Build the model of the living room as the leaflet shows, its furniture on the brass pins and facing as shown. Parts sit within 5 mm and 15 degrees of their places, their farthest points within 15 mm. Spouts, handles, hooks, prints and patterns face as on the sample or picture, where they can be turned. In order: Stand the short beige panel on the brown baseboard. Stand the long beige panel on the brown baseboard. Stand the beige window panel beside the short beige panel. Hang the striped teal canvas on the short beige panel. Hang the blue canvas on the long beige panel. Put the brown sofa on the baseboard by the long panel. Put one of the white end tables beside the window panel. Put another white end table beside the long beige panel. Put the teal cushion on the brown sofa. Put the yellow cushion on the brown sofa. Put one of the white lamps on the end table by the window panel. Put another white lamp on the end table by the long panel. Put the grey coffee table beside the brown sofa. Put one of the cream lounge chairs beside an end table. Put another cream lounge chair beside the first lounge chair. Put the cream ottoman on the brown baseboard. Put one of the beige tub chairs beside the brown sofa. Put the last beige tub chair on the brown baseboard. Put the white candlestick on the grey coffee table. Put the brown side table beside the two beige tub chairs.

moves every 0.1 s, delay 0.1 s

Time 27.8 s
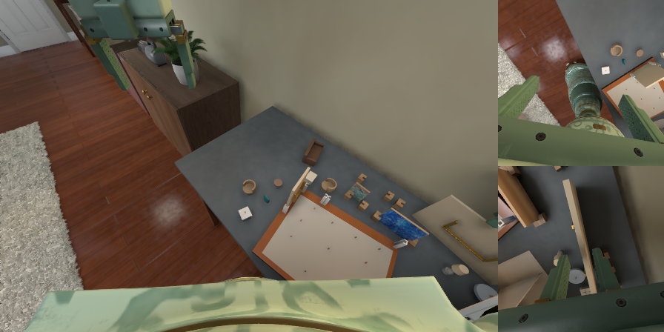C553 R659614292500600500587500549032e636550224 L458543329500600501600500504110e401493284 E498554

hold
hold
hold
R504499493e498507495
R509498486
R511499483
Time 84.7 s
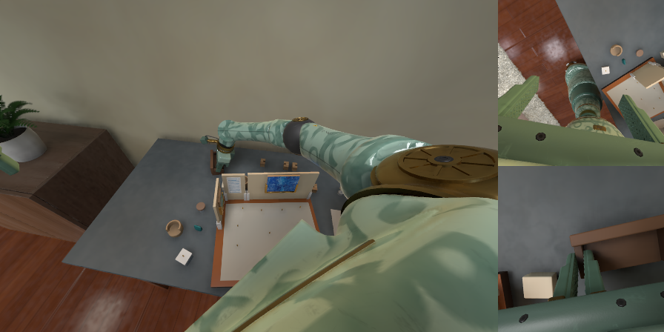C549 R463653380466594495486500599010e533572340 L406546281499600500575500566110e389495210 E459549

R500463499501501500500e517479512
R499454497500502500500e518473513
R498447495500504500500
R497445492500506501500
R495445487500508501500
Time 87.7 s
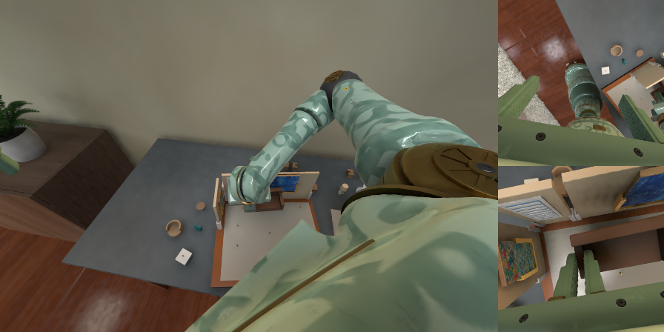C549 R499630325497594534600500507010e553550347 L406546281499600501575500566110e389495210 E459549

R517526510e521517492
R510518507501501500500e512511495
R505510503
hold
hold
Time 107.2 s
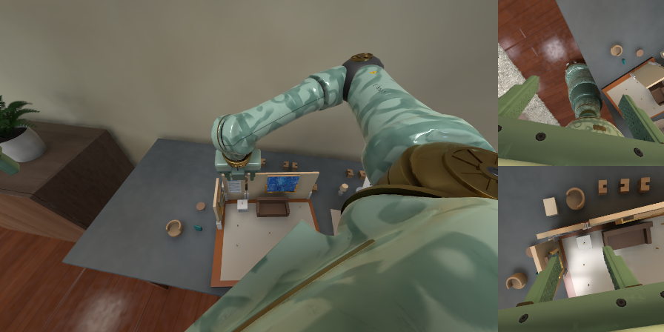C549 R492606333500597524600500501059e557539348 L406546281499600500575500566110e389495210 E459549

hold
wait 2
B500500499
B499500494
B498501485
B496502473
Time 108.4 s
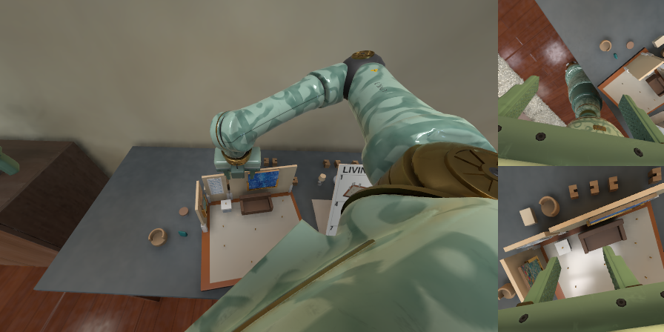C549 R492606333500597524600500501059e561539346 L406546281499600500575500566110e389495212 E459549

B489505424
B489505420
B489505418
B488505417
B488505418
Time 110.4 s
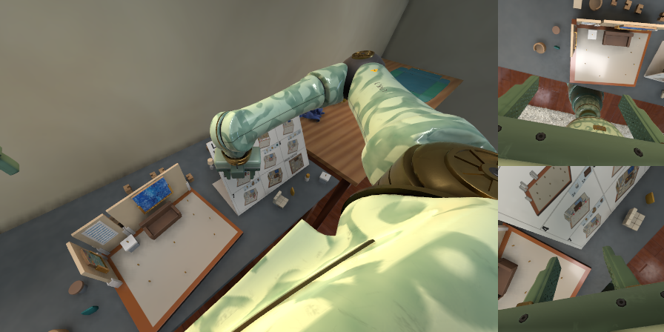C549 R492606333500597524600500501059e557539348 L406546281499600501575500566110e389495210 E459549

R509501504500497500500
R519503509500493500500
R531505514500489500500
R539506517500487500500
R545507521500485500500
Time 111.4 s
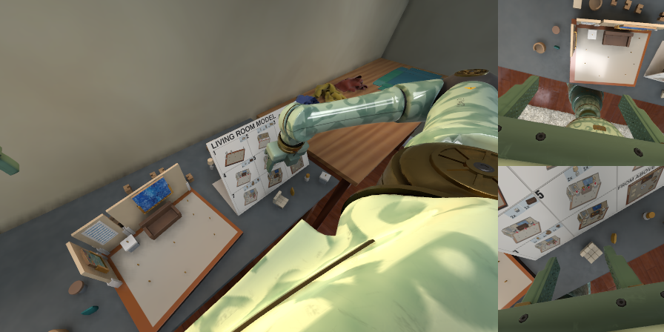C549 R525613350491597522592500539062e597541328 L406546281499600501575500566110e389495210 E459549

R548513519500488500500
R548515519500488500500e523497470
R548518519500488500500e516499475
R546520518500487500500e512498481
R546522517500487500500e508500486
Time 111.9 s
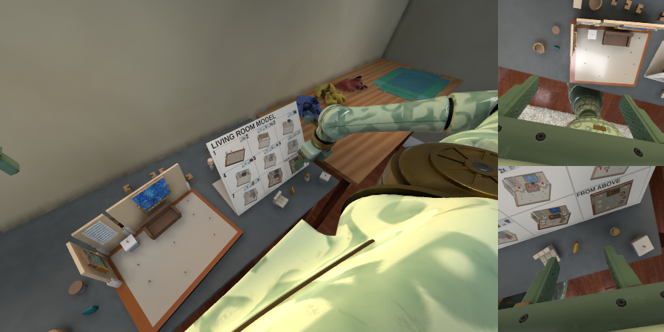C549 R552622361485597519580501560062e612538310 L406546281499600501575500566110e389495210 E459549

R544524517500486500500
R543527516500486500500
R541528516501486500500
R538529514501487499500
R531528512500489499500
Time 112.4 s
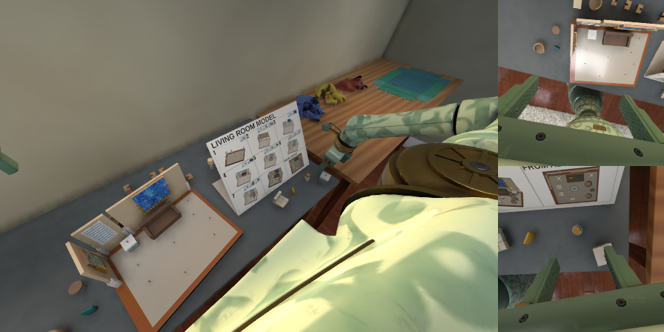C549 R574636370480597516564500577062e612539310 L406546281499600501575500566110e389495210 E459549

R521524509500492499500
R512518505
R505509501501498500500
R502503500
hold
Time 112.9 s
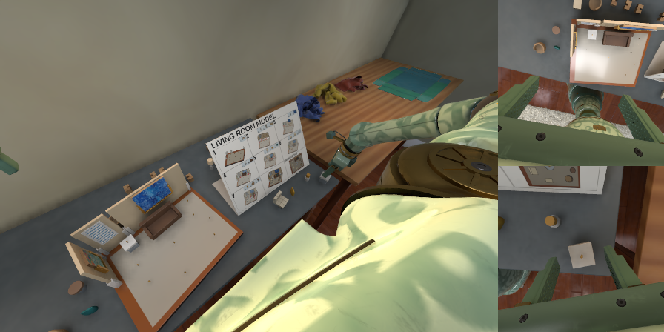C549 R581644372480597515558500581062e609541315 L406546281499600501575500566110e389495210 E459549

hold
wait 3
R499500499
hold
hold
hold
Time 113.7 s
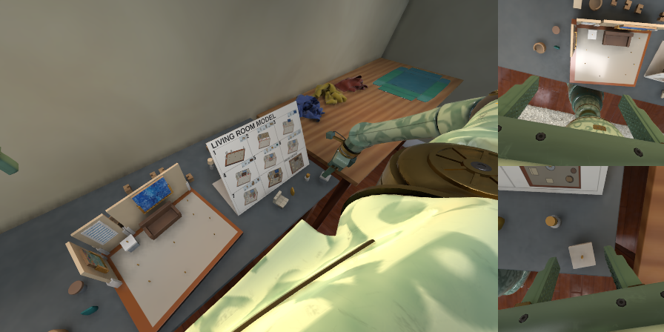C549 R580644372480597515558500582062e609541315 L406546281499600500575500566110e389495210 E459549

R501505498500501500500
R503512497500502500500
R503518498e490501515
R501520500
R500519499
R500515499
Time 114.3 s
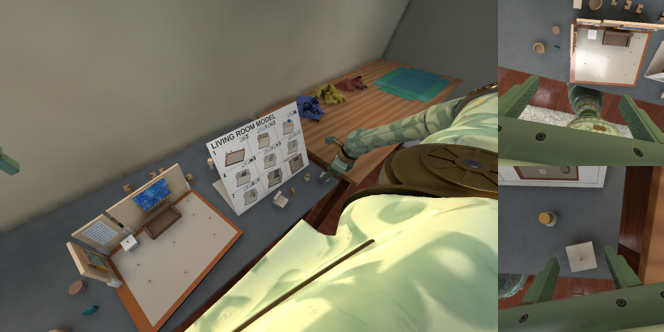C549 R581652372480597515559500580062e605542320 L406546281499600501575500566110e389495210 E459549

R501508500
hold
hold
R500499499500500500460
R500499499500500500460
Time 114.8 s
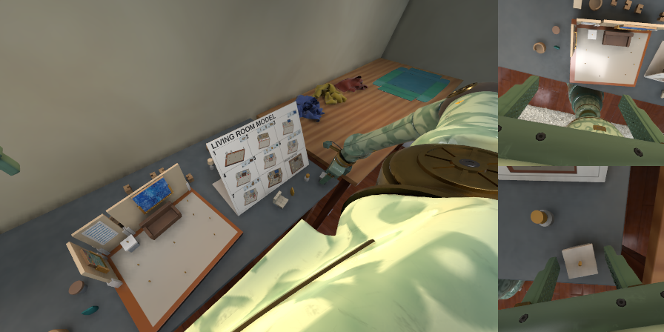C549 R581656372480597515559500580062e602543323 L406546281499600501575500566110e389495210 E459549

R500500500500500500460
R500500500500500500490
R500500500500500500490
R500500499500500500490
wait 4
R499490499
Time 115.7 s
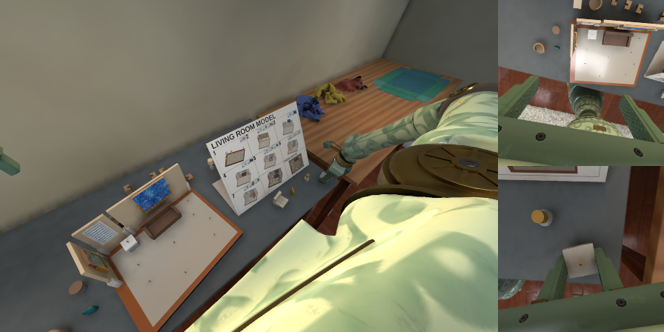C549 R581656372480597515559500580037e602543323 L406546281499600501575500566110e389495210 E459549

R495479498
R483471494
R470468490
R460470487
R454474485
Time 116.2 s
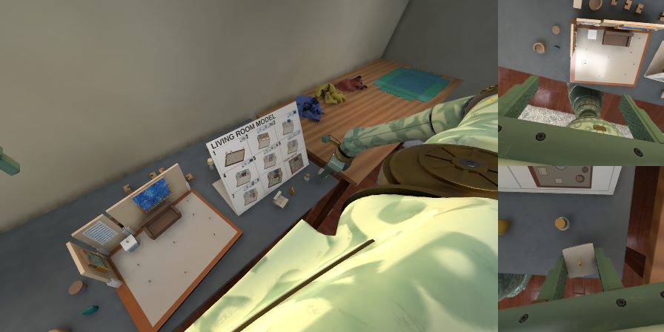C549 R574645369480597515559500581037e608540316 L406546281499600500575500566110e389495210 E459549

R451478484
R449480483
R449482481500501500500
R450484480
R450486479
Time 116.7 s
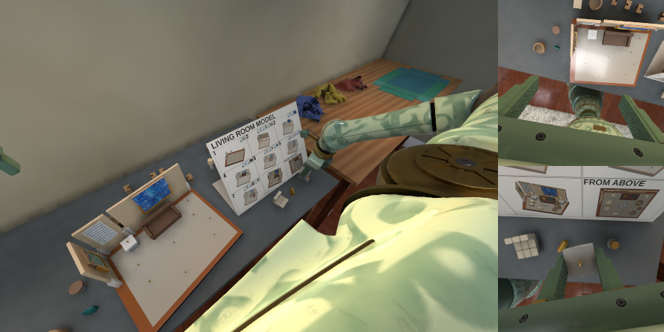C549 R547633360481597515560499580037e606539318 L406547281499600500575500566110e389495210 E459549

R449488478
R449489476
R450490475500501501500
R450491474
R451493474500501500500
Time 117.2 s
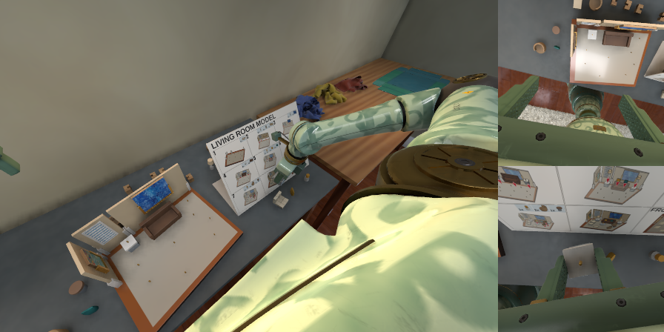C549 R521627347480597515560500580037e595544330 L406546281499600500575500566110e389495210 E459549

R450494473500501500500
R450496474e451512528
R448498476500501501500e445509527
R448500480e442510522
R447503484500502500500
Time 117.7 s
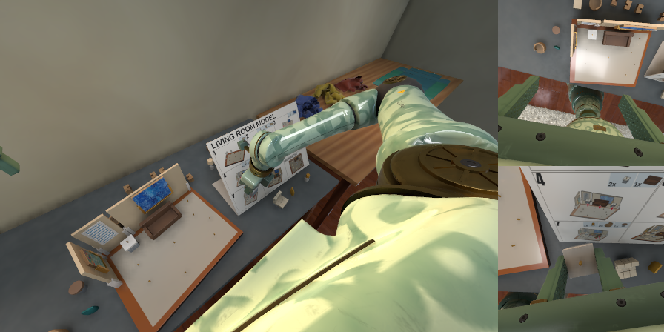C549 R497625335481597515561500579037e575549342 L406546281499600500575500566110e389495210 E459549

R446506489
R445510495
R446514501
R449517508501500501500
R451520514
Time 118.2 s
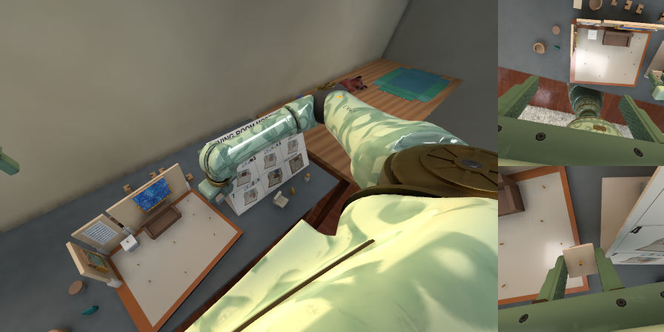C549 R469629330482597515563500578037e544555347 L406546281499600500575500566110e389495210 E459549

R452522517
R455523519500501501500
R459522518
R464521516
R474517512
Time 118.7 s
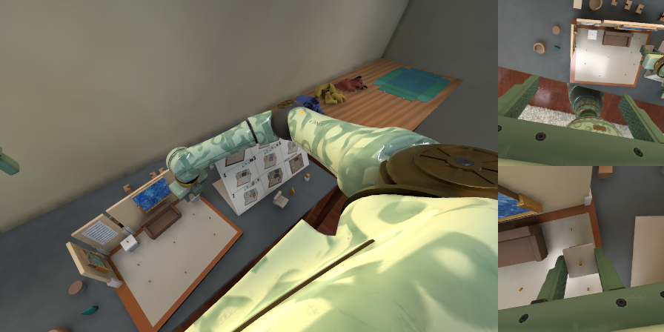C549 R442641339482597515564500577037e519565340 L406546281499600500575500566110e389495210 E459549

R484513508
R493508506
hold
hold
hold
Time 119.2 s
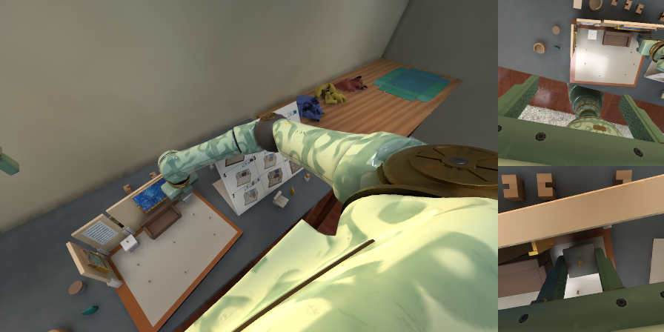C549 R436646342481597516564500577037e514567337 L406546281499600500575500566110e389495210 E459549

hold
hold
R502499500
hold
hold
hold
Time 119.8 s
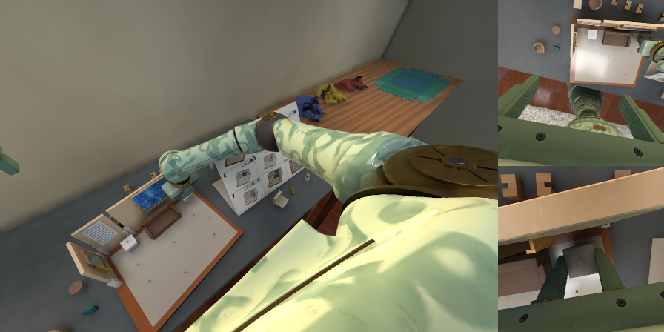C549 R436646342481597516564500577037e515567337 L406546281499600500575500566110e389495210 E459549

R500501500
R500503499
R500505499499501500500
R501506499
R500506499
R500505499
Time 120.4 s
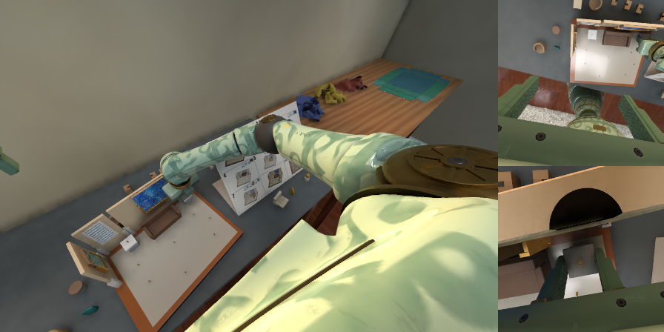C549 R436649342481597515564501577037e514569336 L406546281499600501575500566110e389495210 E459549

R501506499
R501508500
R501509500
R500509500
R500510501
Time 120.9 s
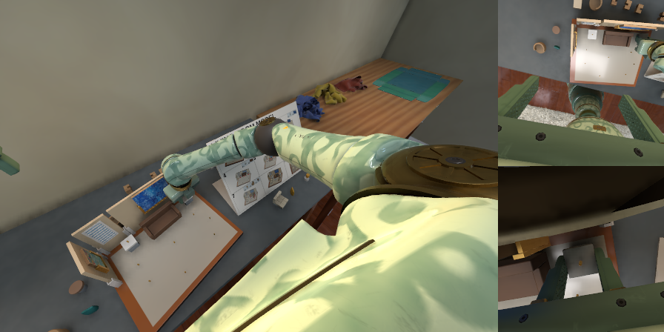C549 R436651342481597515564501576037e513570336 L406546281499600501575500566110e389495210 E459549

R500510501
R500512501
hold
R499501501500500500500
R500501500
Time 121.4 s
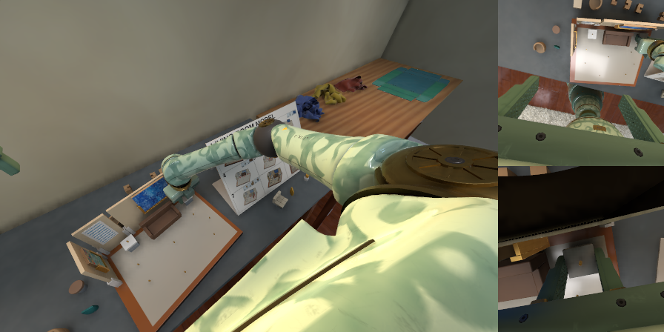C548 R436651342481597514564501577037e513570336 L406546281499600501575500566110e389495211 E459549

hold
R500501500
hold
hold
R500500500
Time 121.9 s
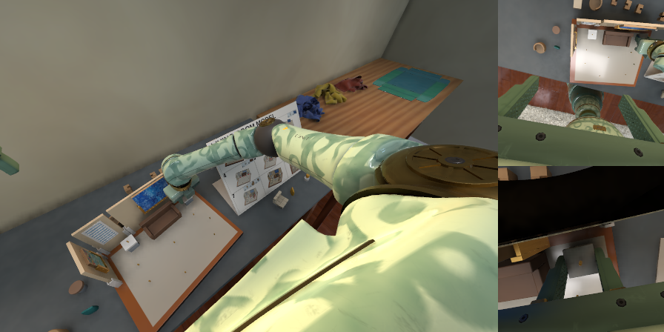C549 R436651342481597514564501577037e514570335 L406546281499600501575500566110e389495210 E459549

hold
hold
hold
R500500500500500500511
hold
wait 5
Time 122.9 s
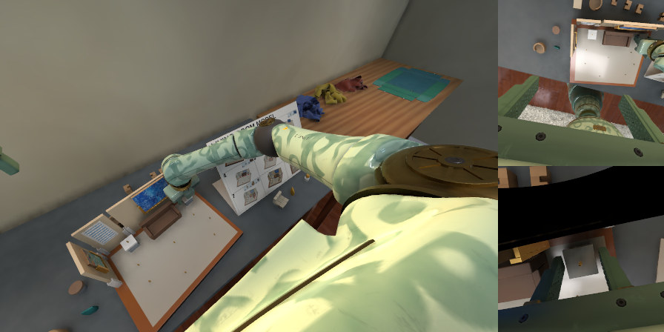C549 R436651342481597514564501577048e514570335 L406546281499600500575500566110e389495210 E459549

hold
R501492500
R501483499501501500500
R502475499
R505471498500500499500
R514464498498500498500
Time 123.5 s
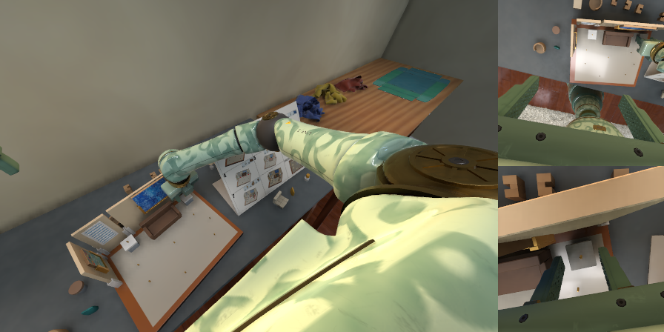C549 R437643341481597515565501576048e515567337 L406546281499600500575500566110e389495210 E459549

R525461495497499497503
R535459493496499496500
R540461492496499495504
R542463492496499494500
R544464492496499494504
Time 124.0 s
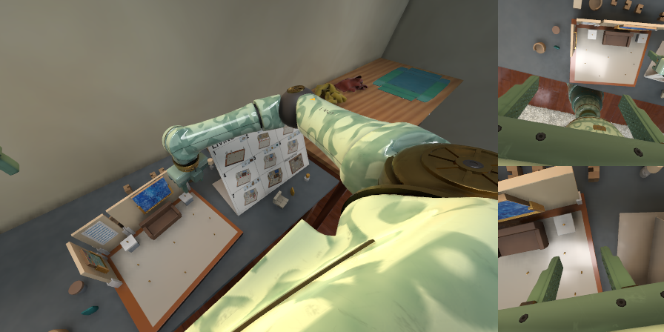C549 R452623339486598510564501577053e527555345 L406546281499600501575500566110e389495210 E459549

R545465494496500495500
R547466497496500495507
R547469500
R548471502498500498504
R549472504498500498500
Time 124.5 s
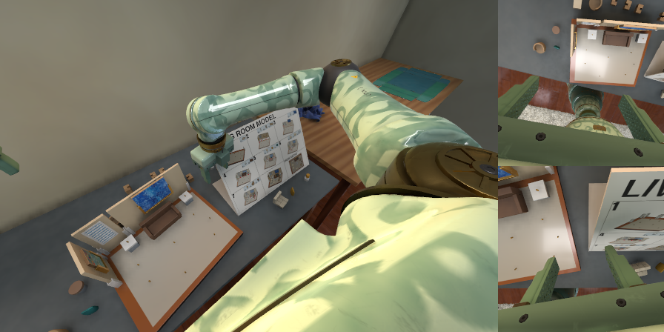C549 R475606337492600506563500578068e548543349 L406546281499600501575500566110e389495210 E459549

R550472505
R550472505498499497500
R549472504497499496500
R546473504497499496500
R542476504497500496500
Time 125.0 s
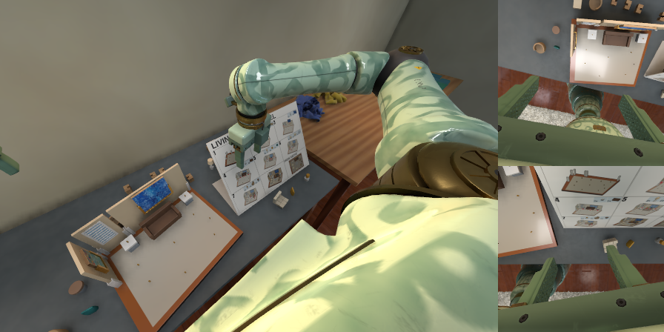C549 R501591340496600503562501578068e573536344 L406546281499600501575500566110e389495210 E459549

R533481503498500496500
R523487502
R511493500499499498500
R504498500
hold
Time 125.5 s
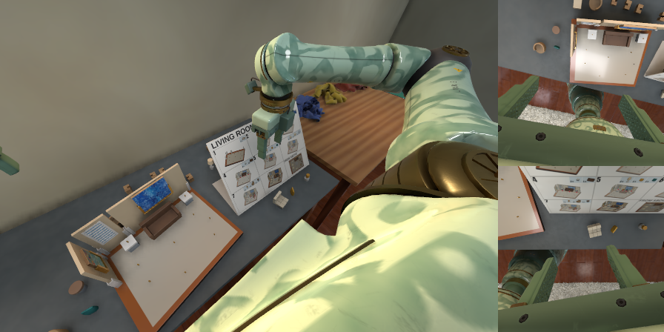C549 R513584341500600500561500579068e585534337 L406546281499600501575500566110e389495210 E459549

hold
E502500
E517500
E546500
E581500
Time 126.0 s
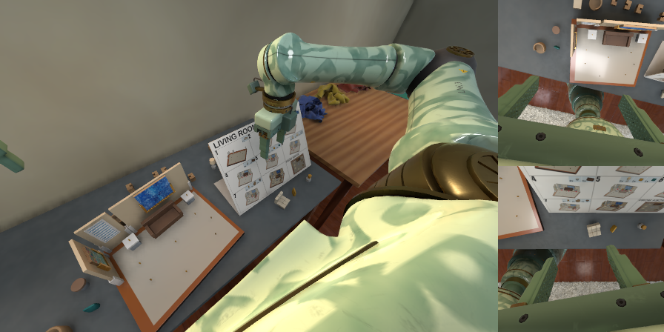C549 R517584340500600500564500577068e588534335 L407546284499600501577500563110e389495213 E461549

E612500
E631500
E636500
E625500
E599500
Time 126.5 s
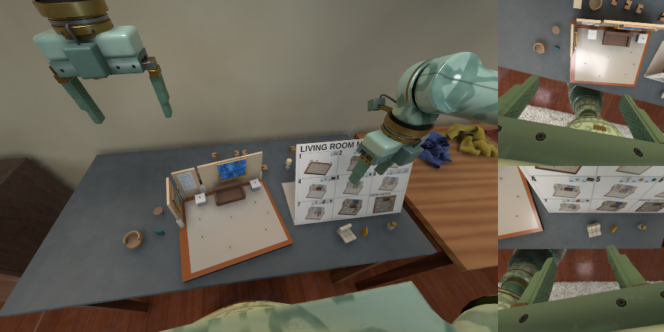C549 R580584306500600500598500522068e633534258 L459546329500600501600500503110e401495285 E499549

E563500
hold
hold
hold
hold
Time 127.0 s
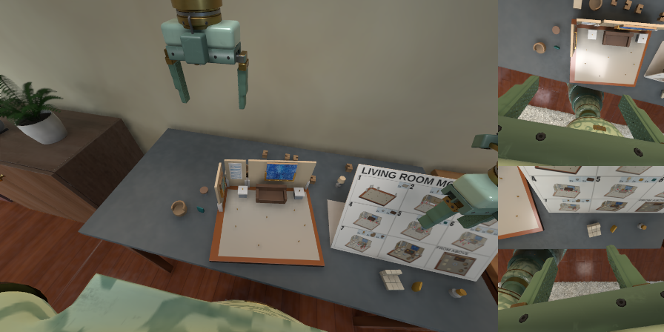C549 R594584287500600500600500500068e636534228 L481546335500600501598500481110e415495305 E511549

hold
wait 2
Le499511507
Le497523513
Le497530516
Le499531516
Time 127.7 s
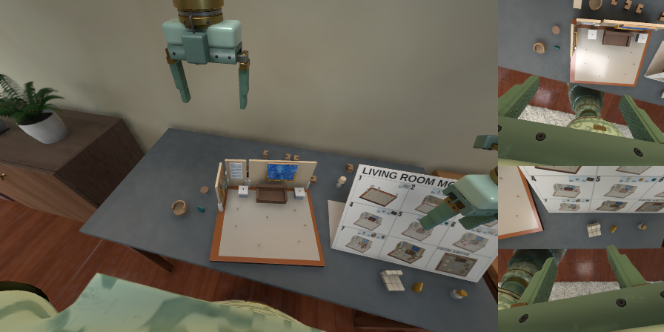C549 R595584287500600500600500500068e636534228 L481546335500600501598500481110e415500307 E512549

Le502530515
Le503529513
L500500500e506527512
Le506525510
Le505519507
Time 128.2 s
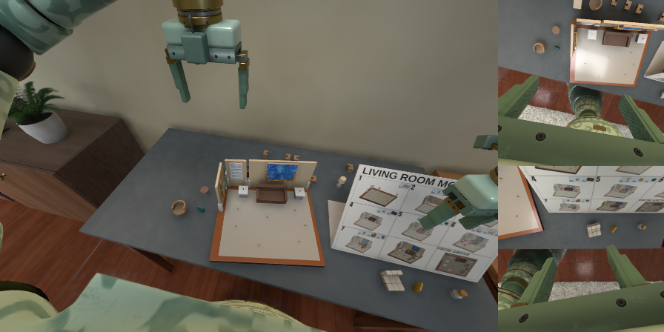C549 R595584287500600500600500500068e636534228 L481546335500600501598500481110e416517315 E512549

L499500499
hold
hold
hold
L498509498501500500500
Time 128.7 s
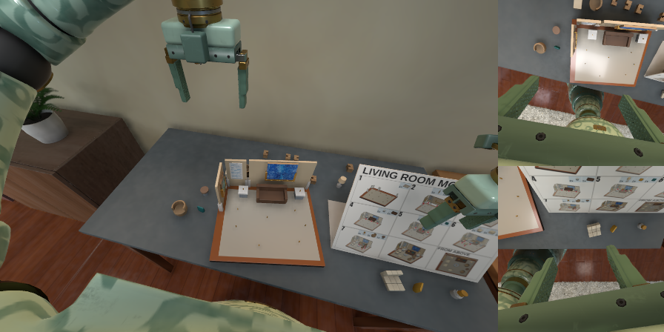C549 R595584287500600500600500500068e636534228 L481546335500600501598500481110e417519316 E512549

L496521496501501500497e489511499
L493534493502502500500e483516498
L490543491502503499497
L489549489502503499500
L488551489502503499500
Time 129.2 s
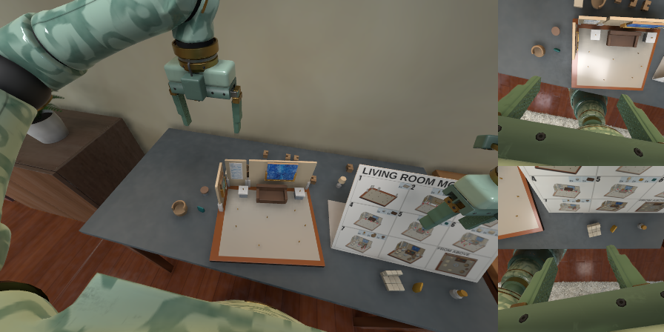C549 R595584287500600500600500500068e636534228 L478562332501600504597500478106e411527316 E512549

L488552489502503499500e484543493
L488553489502503499495e484545490
L488552489503503499500e485542487
L488552489503503499496e485539484
L488552489502503499500e483540480
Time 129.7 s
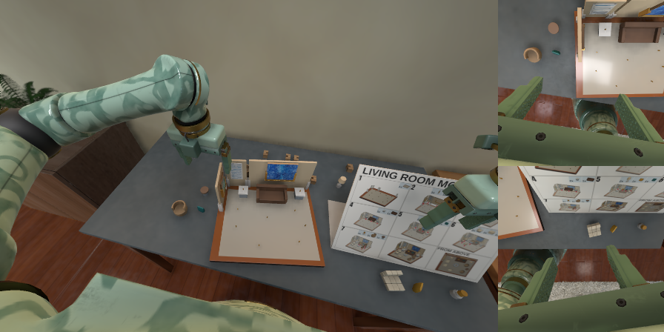C549 R595584287500600500600500500068e636534228 L471592326503600508596500471097e400553309 E512549

L487552490502503499492e485539477
L486551491503503499500e485536474
L486552493503503499480
L484552497503503499500
L482550502504504499483
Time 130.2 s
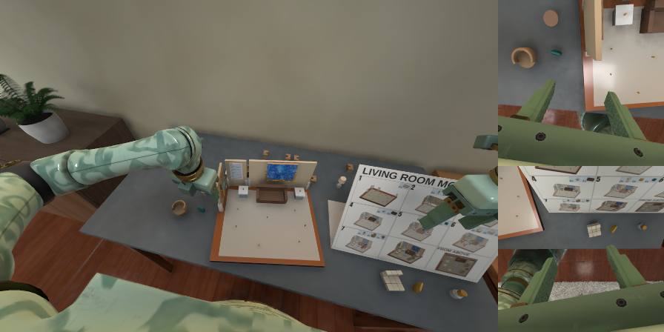C549 R595584287500600500600500500068e636534228 L465617323505599512594500467069e393568299 E512549

L479548510504504499500
L478545517
L478541521
L481538520501500500500
L487531515
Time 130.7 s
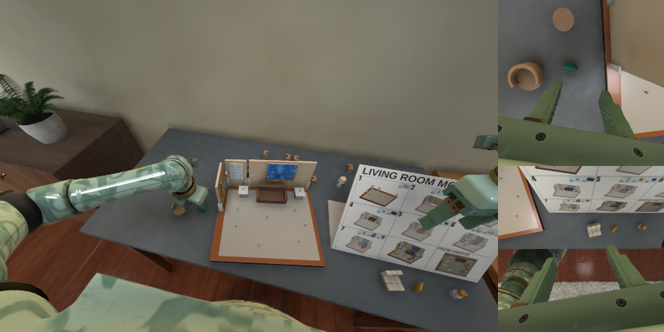C549 R595584287500600500600500500068e636534228 L454644330506599515593500462052e388578287 E512549

L494521508
L498511503
hold
hold
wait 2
L500507503
